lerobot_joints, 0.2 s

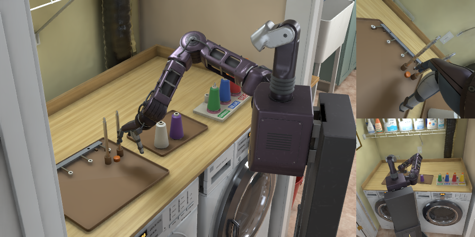R joints 108 30 -128 111 55 -70 117, 531 -127 96, 3 -1 -100, 91 -42 3, 81, tips 13 -10 103, 20 89 104, 5 90 105, -8 34 55, -18 33 50. Torso joints 829. Base. Camera 107 1213 1054, 16 -84 -52, -98 -19 0
{"j1.pos": 108.5, "j2.pos": 30.4, "j3.pos": -128.4, "j4.pos": 110.8, "j5.pos": 54.6, "j6.pos": -70.2, "j7.pos": 116.8, "grip.pos": 100, "thumb_x.pos": 12.8, "thumb_y.pos": -10.5, "thumb_z.pos": 103.2, "index_x.pos": 19.6, "index_y.pos": 88.6, "index_z.pos": 104.5, "middle_x.pos": 5.3, "middle_y.pos": 89.8, "middle_z.pos": 105.1, "ring_x.pos": -8.1, "ring_y.pos": 34.0, "ring_z.pos": 55.2, "little_x.pos": -17.5, "little_y.pos": 33.3, "little_z.pos": 50.1, "t1.pos": 829.0, "forward.pos": 0.0, "left.pos": 0.0, "turn_left.pos": 0.0}

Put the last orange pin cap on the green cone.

{"j1.pos": 103.6, "j2.pos": 30.0, "j3.pos": -128.2, "j4.pos": 109.3, "j5.pos": 50.2, "j6.pos": -70.8, "j7.pos": 119.7, "grip.pos": 100, "thumb_x.pos": 12.9, "thumb_y.pos": -11.3, "thumb_z.pos": 103.0, "index_x.pos": 19.5, "index_y.pos": 88.8, "index_z.pos": 104.5, "middle_x.pos": 5.2, "middle_y.pos": 90.0, "middle_z.pos": 105.6, "ring_x.pos": -8.2, "ring_y.pos": 34.1, "ring_z.pos": 54.7, "little_x.pos": -17.3, "little_y.pos": 33.3, "little_z.pos": 50.2, "t1.pos": 829.9, "forward.pos": -0.1, "left.pos": 0.0, "turn_left.pos": 0.0}
